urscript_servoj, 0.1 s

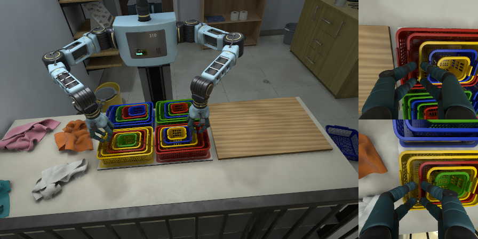R joints 89 41 -92 82 93 -84 -49, 545 -202 115, 0 7 -100, 1 100 7, 7, tips 19 -12 131, 19 11 131, -19 11 131, -19 -11 131. L joints 94 42 -99 84 -84 81 -49, 542 207 116, 1 -7 -100, 0 -100 7, 6, tips 19 11 131, 19 -11 131, -19 -11 131, -19 11 131. Torso joints 670. Base. Camera 1191 114 806, -72 2 -70, 7 100 -5
servoj([1.5519, 0.7224, -1.6091, 1.4377, 1.6160, -1.4697, -0.8528]) # right
rq_move(239) # right
set_thumb([0.019, -0.012, 0.131]) # right
set_index([0.019, 0.011, 0.131]) # right
set_middle([-0.019, 0.011, 0.131]) # right
set_ring([-0.019, -0.011, 0.131]) # right
servoj([1.6424, 0.7405, -1.7351, 1.4700, -1.4611, 1.4073, -0.8536]) # left
rq_move(241) # left
set_thumb([0.019, 0.011, 0.131]) # left
set_index([0.019, -0.011, 0.131]) # left
set_middle([-0.019, -0.011, 0.131]) # left
set_ring([-0.019, 0.011, 0.131]) # left
set_torso([0.670])
set_base([0.000, 0.000, 0.0000])

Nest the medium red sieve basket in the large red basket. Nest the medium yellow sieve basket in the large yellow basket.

servoj([1.5277, 0.7036, -1.6165, 1.4170, 1.6020, -1.4447, -0.8547]) # right
rq_move(238) # right
set_index([0.019, 0.012, 0.131]) # right
servoj([1.6162, 0.7146, -1.7419, 1.4394, -1.4636, 1.3926, -0.8588]) # left
rq_move(240) # left
set_middle([-0.019, -0.012, 0.131]) # left
set_ring([-0.019, 0.012, 0.131]) # left
set_base([0.000, 0.000, -0.0001])
